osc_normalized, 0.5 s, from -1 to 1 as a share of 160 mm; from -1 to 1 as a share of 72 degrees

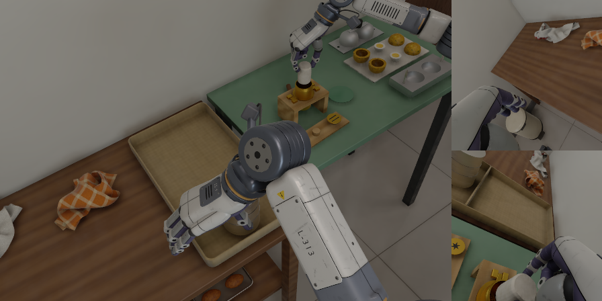R 355 -666 193, 0 -1 -100, 97 23 0, 19, tips 15 23 124, 15 69 125, 7 44 69, -10 41 61, -22 40 55. L 639 -57 370, 0 0 -100, -100 0 0, 96, tips 15 12 123, 21 -106 124, 4 -106 125, -13 -107 122, -28 -104 102. Base. Camera 582 300 965, 3 -66 -75, -99 8 -10

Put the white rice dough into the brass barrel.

[0.002, 0.000, -0.156, 0.000, 0.000, 0.000, 0.91, 0.000, 0.000, 0.000, 0.000, 0.000, 0.000, 0.000, 0.000, 0.000, 0.000, 0.000, 0.000, 0.000, 0.000, 0.000, 0.000, 0.000, 0.000, 0.000, 0.000, 0.000, -1.00, 0.000, 0.000, 0.000, 0.000, 0.000, 0.000, 0.000, 0.000, 0.000, 0.000, 0.000, 0.000, 0.000, 0.000, 0.000, 0.000, 0.000, 0.000]
